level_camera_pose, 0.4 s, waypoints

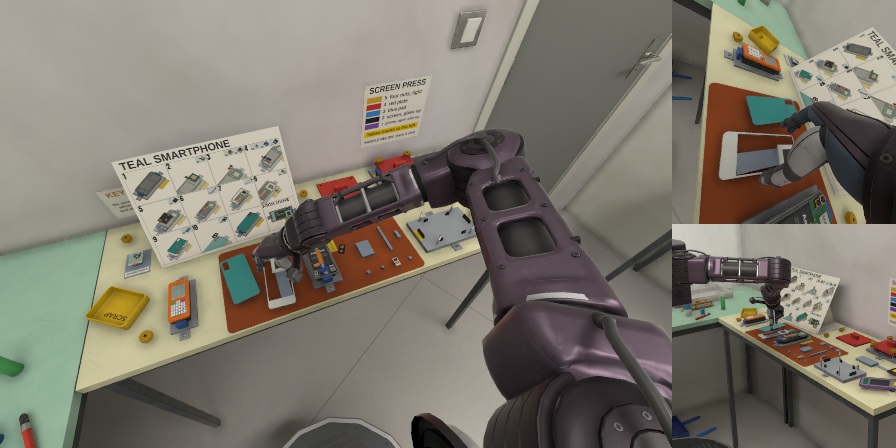R -130 529 328, 1 100 0, -94 1 33, 66, tips 13 1 105, 20 80 107, 5 79 105, -8 34 55, -18 33 50. Base. Head -20 49. Camera 582, 0 75 66, 100 0 0
R468632332501600500406501533066t500500500i500500500m500500500r500500500l500500500 B500500500 E500500

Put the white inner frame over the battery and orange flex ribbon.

R467632332500600500437500578068t500499500i501503498r500499499
